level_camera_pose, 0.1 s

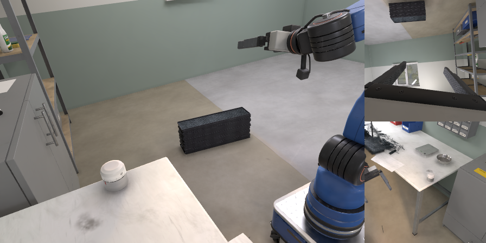R 237 202 821, -32 24 92, -93 -24 -27, 128. Camera 442, -5 49 87, 99 10 0
R559550455468524592407476473128

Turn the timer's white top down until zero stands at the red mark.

R553552450462545581412457483128
